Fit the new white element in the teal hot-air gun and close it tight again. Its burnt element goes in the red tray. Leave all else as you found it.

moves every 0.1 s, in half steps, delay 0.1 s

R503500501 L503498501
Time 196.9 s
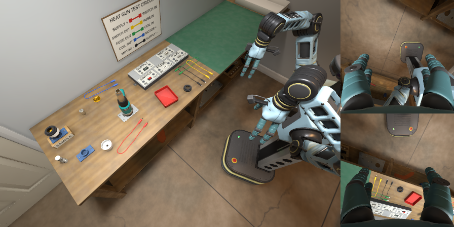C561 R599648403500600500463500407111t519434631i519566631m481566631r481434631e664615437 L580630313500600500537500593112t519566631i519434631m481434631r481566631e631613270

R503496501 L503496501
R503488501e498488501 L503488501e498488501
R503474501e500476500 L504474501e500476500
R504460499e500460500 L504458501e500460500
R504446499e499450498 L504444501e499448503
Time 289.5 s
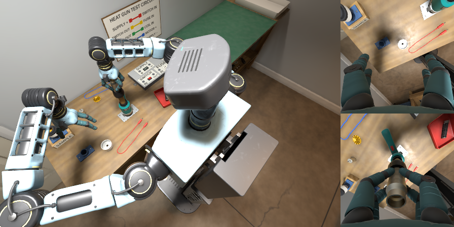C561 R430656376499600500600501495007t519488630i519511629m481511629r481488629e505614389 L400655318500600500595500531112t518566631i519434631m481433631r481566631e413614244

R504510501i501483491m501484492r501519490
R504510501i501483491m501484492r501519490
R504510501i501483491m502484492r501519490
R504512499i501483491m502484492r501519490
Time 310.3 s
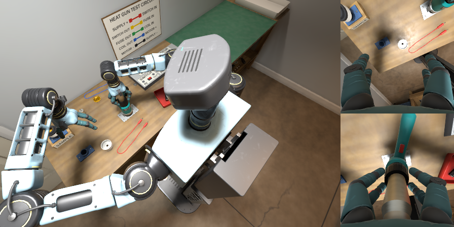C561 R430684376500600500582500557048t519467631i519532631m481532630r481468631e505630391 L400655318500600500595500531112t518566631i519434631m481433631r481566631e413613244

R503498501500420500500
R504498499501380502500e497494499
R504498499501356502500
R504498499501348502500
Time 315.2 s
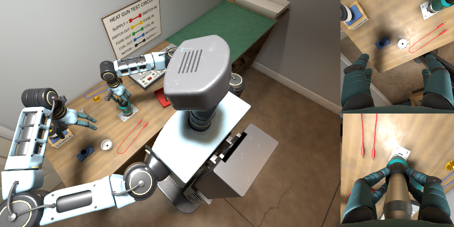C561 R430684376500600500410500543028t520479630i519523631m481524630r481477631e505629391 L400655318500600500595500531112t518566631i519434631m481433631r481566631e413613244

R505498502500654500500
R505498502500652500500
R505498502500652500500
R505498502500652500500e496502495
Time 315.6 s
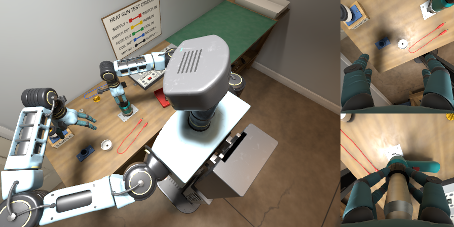C561 R429684376500600500469500595028t520479630i519523631m481524630r481477631e505629391 L400655318500600500595500531112t518566631i519434631m481433631r481566631e413613244

R505498502500642500500
R505498502500626500500
R505498502500602500500
R507498502500578500500
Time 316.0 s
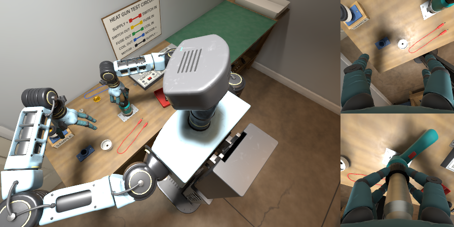C561 R429684376500600500544500590028t520479630i519523630m481524630r481477631e505630391 L400655318500600500595500531112t518566631i519434631m481433631r481566631e413613244

R507498502500550500500
R507498502500528500500
hold
hold
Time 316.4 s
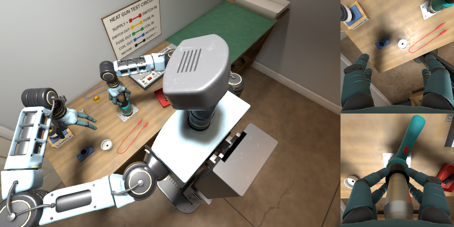C561 R429684376501600500571500570028t519479630i519523630m481524630r481477631e505630391 L400655318500600500595500531112t518566631i519434631m481433631r481566631e413613244

hold
hold
R507498502501512502500
R507498502501518502500
R507498502500520500500
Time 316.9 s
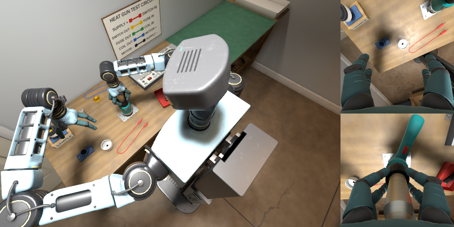C561 R429684376500600500572500569028t519478630i519523630m481524630r481477631e505630391 L400655318500600500595500531112t518566631i519434631m481433631r481566631e413613244

Ri501459476m501458476r501542475
hold
hold
hold
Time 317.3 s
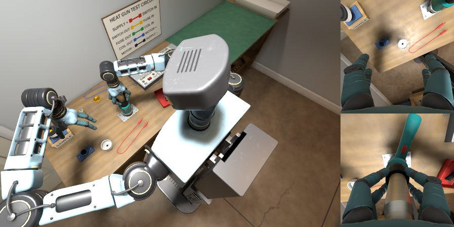C561 R429684376500600500576500565028t519478630i519522630m481524630r481477631e505630391 L400655318500600500595500531112t518566631i519434631m481433631r481566631e413613244

Rt499520492i501468484m501467484r501534483
Rt500507498i500488496m500488496r500513496
Rt500499500i500501500m500501500r500499500
Rt500497500i500503500m500503500r500497500
R504498501t500496500i500505500m500505500r500496500
Rt500490500i500513500m500512500r500489499
Rt499488500i500514500m500509500r500488499
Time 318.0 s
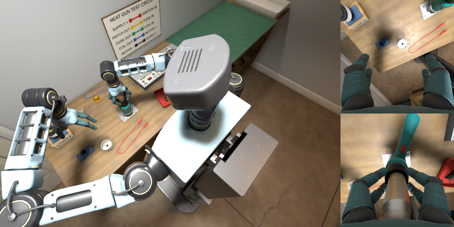C561 R430684376500600500577500563036t519473630i519525630m481527630r481473631e505630391 L400655318500600500595500531112t518566631i519434631m481433631r481566631e413613244

Rt499491501i500509501
Rt499497500i500503500r500497500
Rt500501501
R504496499501498502500i500499500m500501501
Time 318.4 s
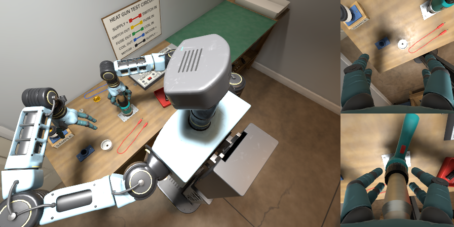C561 R430684376501600500578499563057t518463631i519537631m481535630r481462630e505630391 L400655318500600500595500531112t518566631i519434631m481433631r481566631e413613244

R504480501501492502500
R504458501500484500500e500474500
R504424501498474501500
R504394499500462500500t500494500i500506501m500506500r500495501
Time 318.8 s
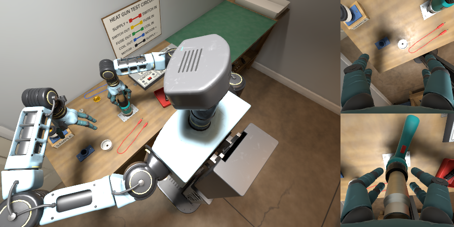C561 R430681376500600500575500566055t519464631i519536631m481536631r481463631e505629391 L400655318500600500595500531112t518566631i519434631m481433631r481566631e413613244

R504372499500456500500t500482500i500518501m500518500r500483501
R508364499500450500500t500471500i500529500m500529500r500471500
R530372500500446500500
R558388501500440500500m500516499e530452530
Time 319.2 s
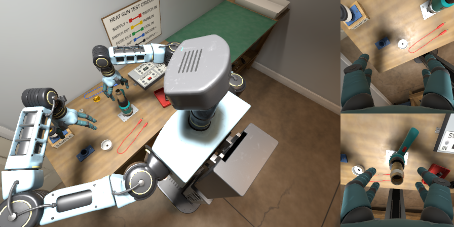C561 R430662376500600500558500582096t519442632i519555633m481555632r481445632e505621390 L400655318500600500595500531112t518566631i519434631m481433631r481566631e413613244

R592420503500440500500i500507499e560460562
R618454505499442498500e583472579
R632480506499448498500r500499500e594476581
R633494504499452498500e600476573
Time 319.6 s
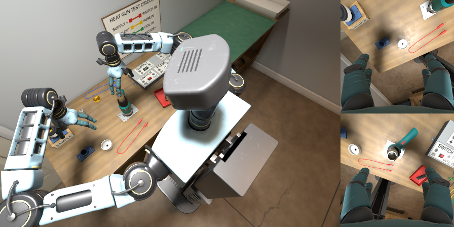C561 R443650376499600501530500596111t519434631i519566631m481566631r481434631e512614398 L400655318500600500595500531112t518566631i519434631m481433631r481566631e413613244

R618500503499460496500
R600502501499466496500
R577502501499474496500
R555502500499482498500
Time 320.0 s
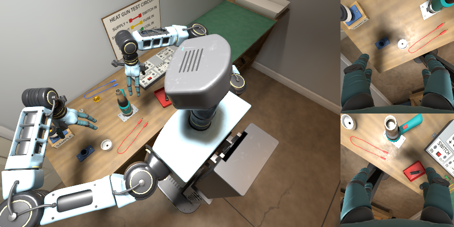C561 R460649377499600501508500600111t519434631i519566631m481566631r481434631e527611408 L400655318500600500595500531112t518566631i519434631m481433631r481566631e413613244

R534502501499490498500
hold
hold
hold
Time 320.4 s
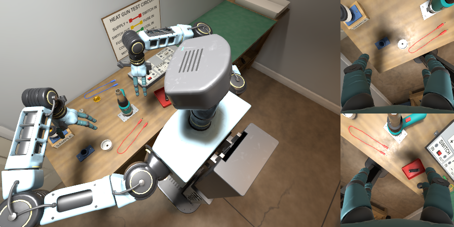C561 R465650377500600500502500600111t519434631i519566631m481566631r481434631e532612410 L400655318500600500595500531112t518566631i519434631m481433631r481566631e413613244

hold
hold
hold
hold
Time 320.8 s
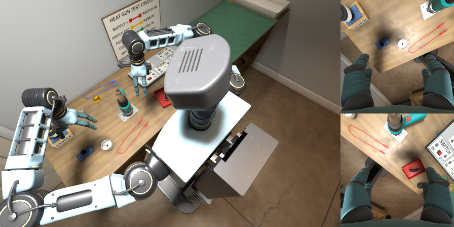C561 R465650377500600500502500600111t519434631i519566631m481566631r481434631e532612410 L400655318500600500595500531112t518566631i519434631m481433631r481566631e413613244

hold
hold
hold
hold
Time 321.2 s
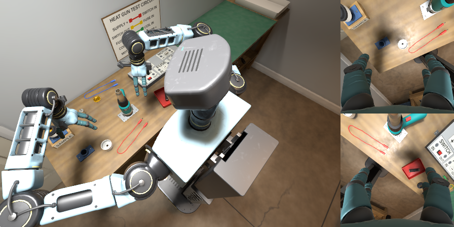C561 R465650377500600500502500600111t519434631i519566631m481566631r481434631e532612410 L400655318500600500595500531112t518566631i519434631m481433631r481566631e413613244

done
